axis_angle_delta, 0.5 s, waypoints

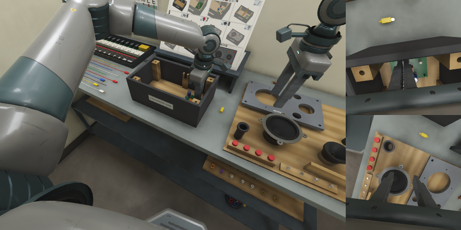R 590 -169 980, 0 0 -100, 100 9 0, 52. L 635 95 847, 0 0 -100, -99 17 0, 3. Base. Camera 128 26 1329, 60 22 -77, 34 -94 0

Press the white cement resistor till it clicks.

right position: 0.0 0.0 0.0
left position: -0.1 0.0 -1.9; gripper: 0.7
base: 0.0 0.0 0.0
